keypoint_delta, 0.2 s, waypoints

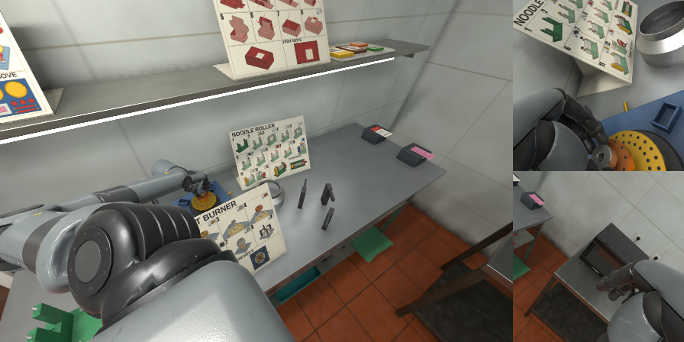R 567 181 -84, 0 100 0, 81 0 58, 96, tips 17 -13 122, 29 106 123, 6 107 125, -18 107 121. L -240 648 567, -1 100 0, -52 0 -86, 25, tips 17 -26 123, 25 -67 125, 6 -67 124, -13 -40 67. Base. Head 54 43. Camera 767, 0 68 73, 100 0 0

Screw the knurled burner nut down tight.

R500500500t500500500 L499500501500500504500501492t500497500i500501499m500499500r500500500
